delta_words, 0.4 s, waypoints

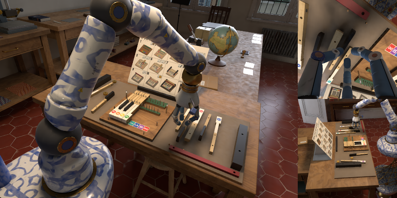R 165 498 609, -1 100 0, -88 -1 48, 21, tips 0 -18 147, 16 9 147, -16 9 146. Base. Camera 585, 3 55 84, 100 -5 0

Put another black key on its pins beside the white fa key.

R down 48 near 1 tipright 1 open 1t500500500i500500500m500500500 B500500500
